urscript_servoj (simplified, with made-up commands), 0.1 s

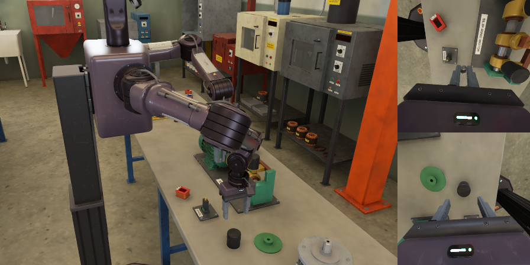R joints 90 69 -123 117 -61 -14 -135, 353 -304 141, 0 0 -100, -100 0 0, 66. L joints 97 -1 -111 92 -68 6 93, 397 -71 219, 0 1 -100, 100 0 0, 15. Torso joints 854. Base. Camera -99 -1091 850, 34 84 -42, 93 -36 1
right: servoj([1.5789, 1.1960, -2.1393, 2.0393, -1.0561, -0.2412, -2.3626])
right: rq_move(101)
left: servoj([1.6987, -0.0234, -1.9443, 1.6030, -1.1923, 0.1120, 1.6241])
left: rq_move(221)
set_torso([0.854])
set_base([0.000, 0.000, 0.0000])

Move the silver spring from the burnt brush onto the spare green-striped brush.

right: servoj([1.5785, 1.1935, -2.1390, 2.0382, -1.0576, -0.2408, -2.3608])
left: servoj([1.6217, -0.0940, -1.9631, 1.6158, -1.1707, 0.0314, 1.7062])
left: rq_move(232)
set_base([0.000, 0.000, -0.0001])
